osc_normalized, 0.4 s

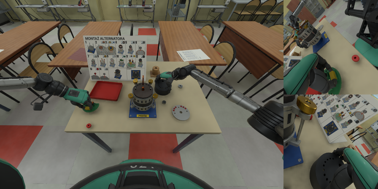R 583 -141 859, 1 4 -100, 78 63 3, 96, tips 15 -14 121, 21 109 122, 4 107 125, -13 104 123, -28 103 103. L 405 304 874, 6 -1 -100, 0 100 -1, 11, tips 15 -28 124, 15 -63 125, 7 -45 63, -10 -42 56, -22 -42 51. Base. Head 0 48. Camera 103 0 1366, 63 0 -78, 0 -100 0

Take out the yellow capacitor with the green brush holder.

[0.000, 0.000, 0.000, 0.000, 0.000, 0.000, -0.92, -0.008, 0.004, 0.005, 0.000, 0.000, 0.000, 0.000, 0.000, 0.000, 0.000, 0.000, 0.000, 0.000, 0.000, 0.000, -0.006, 0.005, -0.141, 0.000, 0.000, 0.000, 1.00, 0.000, 0.000, 0.000, 0.000, 0.000, 0.000, 0.000, 0.000, 0.000, 0.000, 0.000, 0.000, 0.000, 0.000, 0.000, 0.000, 0.000, 0.000, 0.000, 0.000]
